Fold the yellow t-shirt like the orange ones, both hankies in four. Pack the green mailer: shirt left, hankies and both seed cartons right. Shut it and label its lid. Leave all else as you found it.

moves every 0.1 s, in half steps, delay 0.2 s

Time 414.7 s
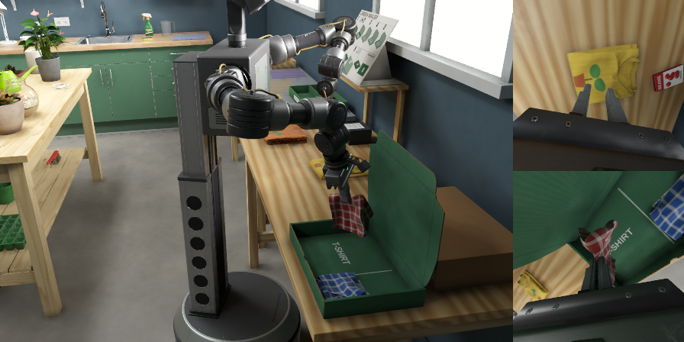C524 R561665562528594519454530416003e491585519 L571674720509600501598492480028e588575767

R515500462509520494500
R515502462509520494500
R515502462509520492500
R515502462509522492500
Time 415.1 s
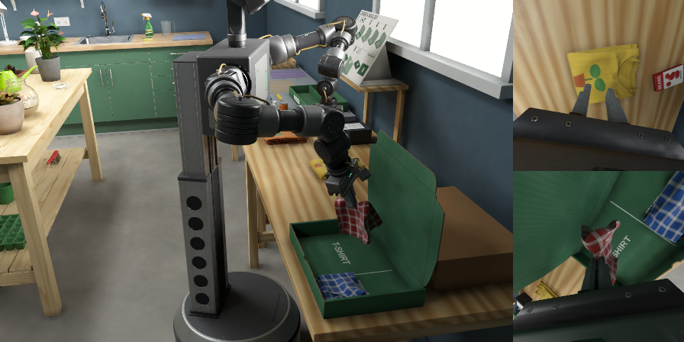C524 R564665554535591521444538426003e484588518 L571674720509600501598492480028e588575767

R517502462509522492500
R517504464509520492500
R517506464509520492500
R519506463509522492500
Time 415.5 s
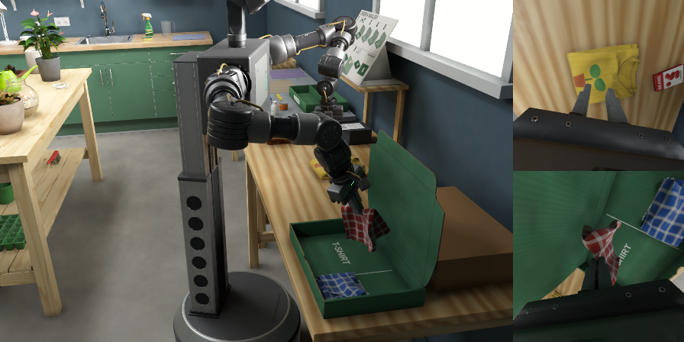C524 R568666546543588520436545438003e480590518 L571674720509600501598492480028e588575767

R519508463509522494500
R522508465509520492500
R522510465509520492500
R523512465509520492500
